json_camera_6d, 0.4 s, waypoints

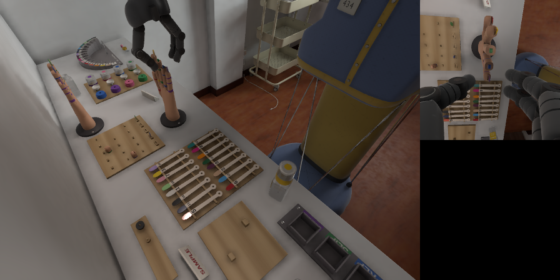R -137 -240 640, 14 60 79, 79 -55 28, 47, tips 0 -36 177, 15 34 178, -15 34 178. Base. Camera 1365, -5 -66 -75
{"arm": {"position": [-0.137, -0.240, 0.640], "rotation": [-0.604, -0.580, 0.547, 0.786, -0.549, 0.285], "gripper": 0.047, "thumb": [0.000, -0.036, 0.177], "index": [0.015, 0.034, 0.178], "middle": [-0.015, 0.034, 0.178]}, "base": [0.000, 0.000, 0.000]}

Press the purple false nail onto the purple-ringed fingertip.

{"arm": {"position": [-0.136, -0.235, 0.648], "rotation": [-0.768, -0.506, 0.391, 0.640, -0.603, 0.476], "gripper": 0.047, "thumb": [0.000, -0.036, 0.177], "index": [0.015, 0.033, 0.178], "middle": [-0.015, 0.034, 0.178]}, "base": [0.000, 0.000, 0.000]}
